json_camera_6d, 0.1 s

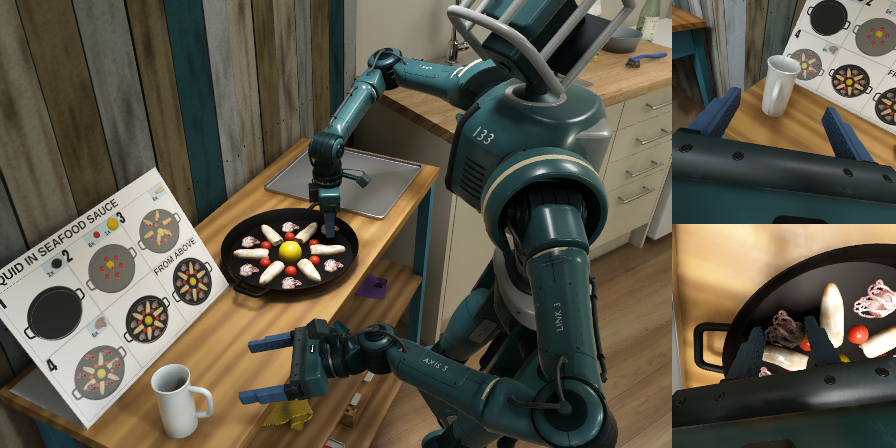R -16 4 1463, 2 82 57, 8 56 -82, 46. L -133 233 968, -97 20 16, 2 -57 82, 94. Base. Camera 871, -1 -83 -56
{"right": {"position": [-0.016, 0.004, 1.463], "rotation": [0.997, -0.059, 0.053, 0.077, 0.564, -0.822], "gripper": 0.046}, "left": {"position": [-0.133, 0.233, 0.968], "rotation": [-0.259, -0.795, -0.549, 0.017, -0.572, 0.820], "gripper": 0.094}, "base": [0.000, 0.000, 0.000]}

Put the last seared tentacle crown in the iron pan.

{"right": {"position": [-0.016, 0.023, 1.476], "rotation": [0.997, -0.055, 0.053, 0.075, 0.557, -0.827], "gripper": 0.039}, "left": {"position": [-0.133, 0.233, 0.968], "rotation": [-0.258, -0.795, -0.549, 0.018, -0.572, 0.820], "gripper": 0.094}, "base": [0.000, 0.000, 0.000]}
